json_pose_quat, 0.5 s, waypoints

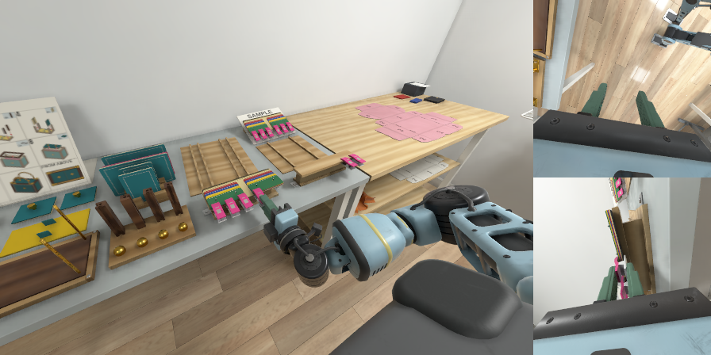R 556 -235 63, 100 -1 2, 2 1 -100, 16. L 355 359 212, 0 0 -100, -98 -18 0, 52. Base. Camera 207 -43 466, 68 -39 -62, -50 -87 0
{"right": {"position": [0.556, -0.235, 0.063], "rotation": [0.504, -0.489, 0.502, -0.505], "gripper": 0.016}, "left": {"position": [0.355, 0.359, 0.212], "rotation": [0.002, 0.769, -0.639, 0.001], "gripper": 0.052}, "base": [0.000, 0.000, 0.000]}

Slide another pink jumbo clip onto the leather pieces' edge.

{"right": {"position": [0.553, -0.236, 0.063], "gripper": 0.034}}
